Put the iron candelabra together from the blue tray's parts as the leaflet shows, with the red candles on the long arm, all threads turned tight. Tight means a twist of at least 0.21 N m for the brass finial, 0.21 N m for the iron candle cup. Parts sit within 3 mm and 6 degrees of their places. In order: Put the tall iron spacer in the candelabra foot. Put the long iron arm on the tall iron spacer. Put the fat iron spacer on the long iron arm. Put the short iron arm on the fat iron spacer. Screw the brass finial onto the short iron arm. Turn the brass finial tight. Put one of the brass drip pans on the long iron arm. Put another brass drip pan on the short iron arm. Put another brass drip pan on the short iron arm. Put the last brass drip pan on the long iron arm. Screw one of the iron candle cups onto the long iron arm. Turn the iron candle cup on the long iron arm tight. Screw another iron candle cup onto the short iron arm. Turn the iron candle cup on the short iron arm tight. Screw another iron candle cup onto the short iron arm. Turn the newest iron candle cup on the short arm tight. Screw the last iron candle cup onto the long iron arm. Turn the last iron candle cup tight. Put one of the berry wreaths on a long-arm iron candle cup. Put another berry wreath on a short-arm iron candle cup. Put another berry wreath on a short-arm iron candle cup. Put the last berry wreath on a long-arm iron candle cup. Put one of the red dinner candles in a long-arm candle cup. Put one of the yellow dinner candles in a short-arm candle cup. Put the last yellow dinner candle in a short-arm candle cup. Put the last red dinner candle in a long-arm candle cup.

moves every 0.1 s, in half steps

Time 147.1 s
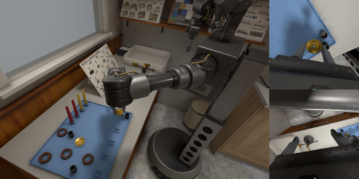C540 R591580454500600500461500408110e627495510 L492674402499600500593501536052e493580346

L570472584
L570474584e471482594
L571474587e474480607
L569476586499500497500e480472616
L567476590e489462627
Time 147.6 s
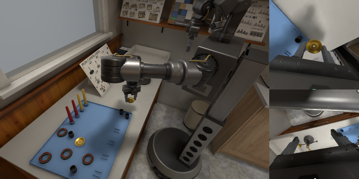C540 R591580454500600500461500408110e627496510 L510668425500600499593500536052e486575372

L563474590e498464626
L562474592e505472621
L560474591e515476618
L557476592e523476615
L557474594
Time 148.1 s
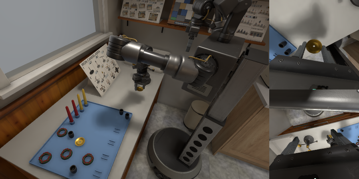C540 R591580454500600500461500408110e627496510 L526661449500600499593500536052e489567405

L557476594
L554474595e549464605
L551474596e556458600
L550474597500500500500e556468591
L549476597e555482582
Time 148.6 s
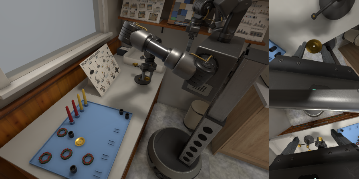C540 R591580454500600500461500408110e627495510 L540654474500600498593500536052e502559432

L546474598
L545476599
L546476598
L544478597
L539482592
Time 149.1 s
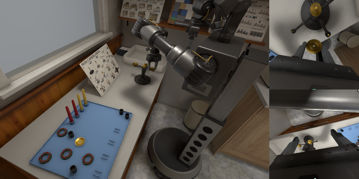C540 R591580454500600500461500408110e627495510 L552649500500600498593500536052e519557452

L534492579
L527502561
L516512538
L505518518
L500518504
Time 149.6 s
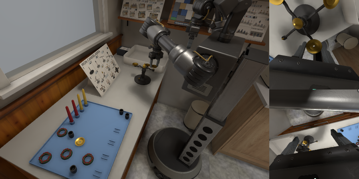C540 R591580454500600500461500408110e627495510 L557651512500600498593500536052e530559461

L500512500
hold
hold
L500500500
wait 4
L503500499
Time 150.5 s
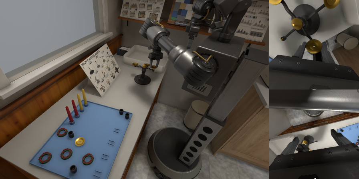C540 R591580454500600500461500408110e627495510 L557652511500600499593500536052e530560462

L503502499
L501506498
L501510498
L500510500
L500510500
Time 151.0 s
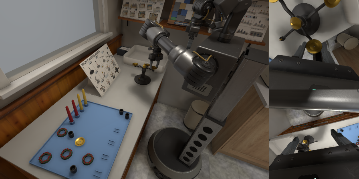C540 R591580454500600500461500408110e627495510 L557654511500600499593500536052e530562462

L500508500
L500510500
L500510500
L501510498
hold
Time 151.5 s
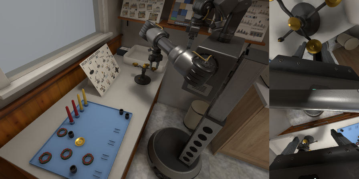C540 R591580454500600500461500408110e627495510 L557656511500600499593500536052e530563462

L500500500
hold
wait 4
L500500500500500500515
hold
hold
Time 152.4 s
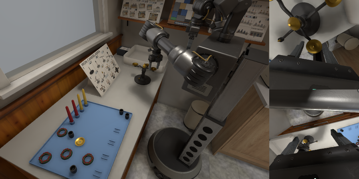C540 R591580454500600500461500408110e627495510 L557656511500600499593500536067e530563462

hold
hold
L501488498
L499474497
L491464485
L482462468
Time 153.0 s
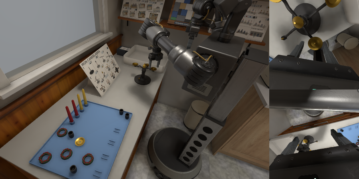C540 R591580454500600500461500408110e627495510 L556651509500600499593500536067e529560461

L466470443
L452482421
L443496408
L441506403
L440514400
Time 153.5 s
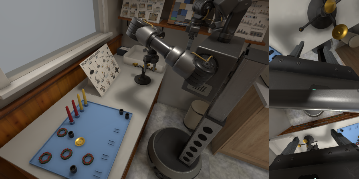C540 R591580454500600500461500408110e627495510 L542649488500600499593500536067e511557444

L441516401e434502413
L441518403e441502412
L438518404
L436518403
L436518403
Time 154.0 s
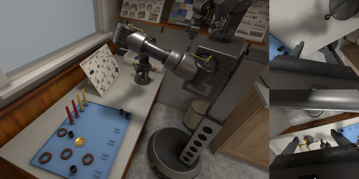C540 R591580454500600500461500408110e627495510 L526653462500600499593500536067e495559420

L437516406
L435518405
L435518407e476510388
L434518409e483512387
L432516408e490516386
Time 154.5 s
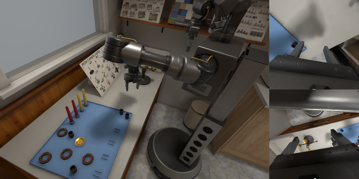C540 R591580454500600500461500408110e627495510 L509658437501600499593500536067e488563391

L431516410e497516389
L429518409e503516385
L429518409e510520390
L428518411e516516402
L428516412e520516408
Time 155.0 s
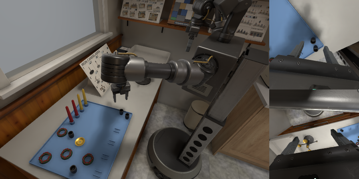C540 R591580454500600500461500408110e627495510 L490663414501600499593500536067e489567362

L427516414502500501500e523518420
L427516414
L425518413
L423518413
L423516417
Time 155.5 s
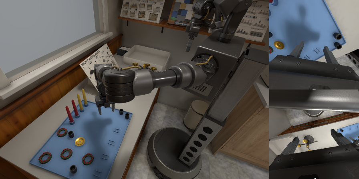C540 R591580454500600500461500408110e627495510 L470667391501600500593499536067e495572343

L423516417
L423518417
L421518416
L422518419
L423520422e490520513
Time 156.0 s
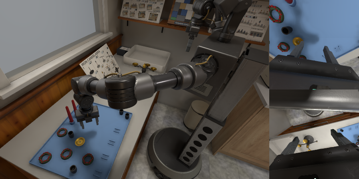C540 R591580454500600500461500408110e627495510 L449672369501600500593499536067e496576340

L430522431e487530525
L441526445
L459528464
L477528479
L490520493
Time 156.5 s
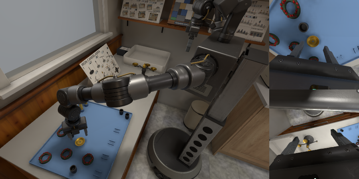C540 R591580454500600500461500408110e627496510 L438679357501600500593499536067e493583347

L498512499
L499506502
hold
hold
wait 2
L501508498
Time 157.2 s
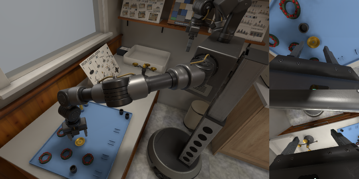C540 R591580454500600500461500408110e627496510 L438681357501600500593500536067e493584348

L500518496
L501528494
L500532496
L501530498
L500526500
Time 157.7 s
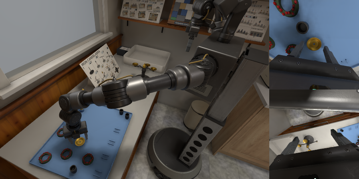C540 R591580454500600500461500408110e627496510 L438687356501600500593499536067e492588350

L500520500
L500512500
L502506501
L500502500
L500500500
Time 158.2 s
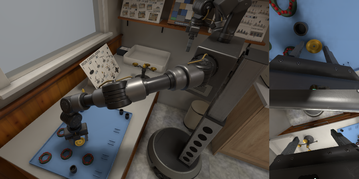C540 R591580454500600500461500408110e627496510 L438691356501600500593500536067e492590351

hold
L500500500500500500475
hold
hold
hold
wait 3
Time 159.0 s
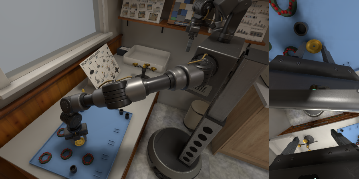C540 R591580454500600500461500408110e627496510 L438691356501600500593500536052e492590351

hold
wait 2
L504486502
L507472508
L519466522
L533466539
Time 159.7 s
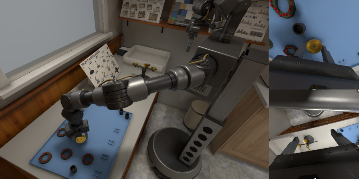C540 R591580454500600500461500408110e627496510 L440686359500600500593500536051e493587348

L550470555
L561474569500500500500
L568478579
L570480582
L570482584
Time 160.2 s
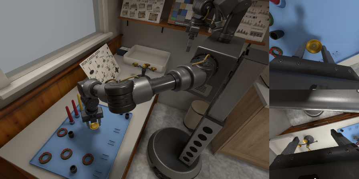C540 R591580454500600500461500408110e627496510 L457679378500600499593501536051e496582341

L570482584
L569482586
L567482585
L566482587
L565482589
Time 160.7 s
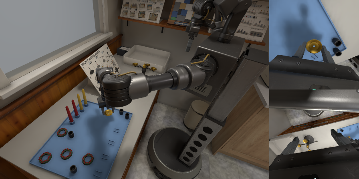C540 R591580454500600500461500408110e627496510 L475675401500600500593501536051e493581347

L561482589
L562482592499500497500e476484577
Re498500499 L560480591e476472588
L558480590e481474590
L559480593500500500500e485482592
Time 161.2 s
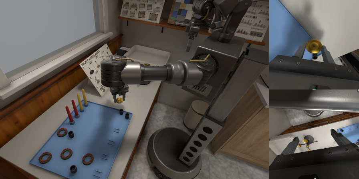C540 R591580454500600500461500408110e627495510 L490670424500600499593500536051e487577368

L559482593e490486596
L557482594e497472608
L556480595e503468609
L553482592e509480603
L552482594e514488601
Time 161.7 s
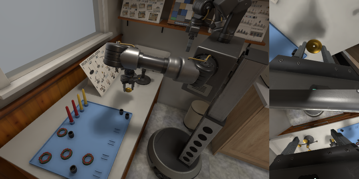C540 R591580454500600500461500408110e627496510 L505665449500600499593500536051e487571395

L550480597e521486604
L549482595498500499500e531470606
L550480599e536472604
L548482598e542480600
L546486593
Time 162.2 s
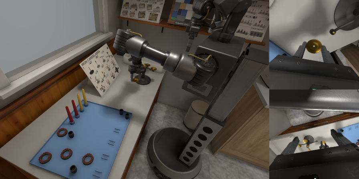C540 R591580454500600500461500408110e627495510 L518661475501600498593500537051e495566423

L541490589
L535498573
L526506558
L517514536
L508520517
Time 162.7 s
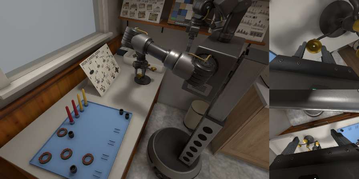C540 R591580454500600500461500408110e627495510 L525662490501600498593500536051e505567439

L503516503
L500510500
L500504500
hold
hold
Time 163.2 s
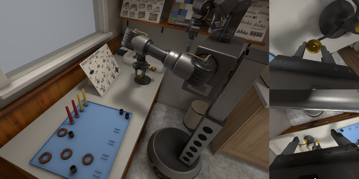C540 R591580454500600500461500408110e627495510 L525664490501600498593500536051e505569440

hold
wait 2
L499500497502500501500
L501502498504500502500
L501506498
L501508498
